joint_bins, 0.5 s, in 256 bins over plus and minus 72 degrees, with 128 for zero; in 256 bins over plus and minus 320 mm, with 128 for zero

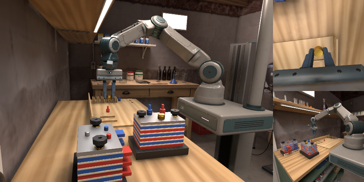R joints 45 50 64 99 -50 64 -54, 581 -25 1019, 0 0 -100, 100 -2 0, 24. Torso joints 591. Base. Camera 680 756 1180, -28 -95 -17, -96 27 4

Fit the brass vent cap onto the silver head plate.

104 138 134 110 122 142 91 27 128 128 128 128
